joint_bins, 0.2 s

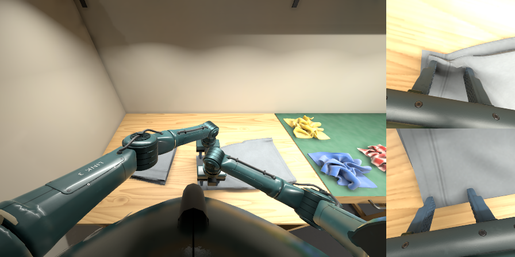R joints 31 23 -63 103 37 -96 63, 354 -72 817, 1 -1 -100, 1 -100 1, 56. L joints 63 -13 -95 35 73 -70 -127, 502 -69 804, 1 1 -100, 1 -100 -1, 47. Torso joints 481. Base. Head 0 45. Camera 110 0 1411, 71 0 -71, 0 -100 0

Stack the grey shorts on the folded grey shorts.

127 128 128 126 127 130 127 129 127 126 128 124 128 129 126 127 128 128 128 128 128 128
